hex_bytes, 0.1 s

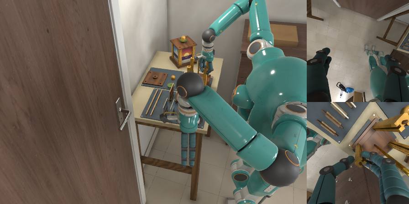R 257 975 1360, 1 100 4, -44 -3 90, 16, tips 0 -17 145, 12 16 146, -12 17 146. L 70 694 582, 0 100 1, 7 -1 100, 126, tips 0 75 145, 12 -74 147, -12 -74 147. Base. Camera 1111, -4 66 75, 100 5 0

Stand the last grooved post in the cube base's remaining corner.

800800800800800800D18800800800800800800800800800800800800800800800000800800800800800800800800800800800800
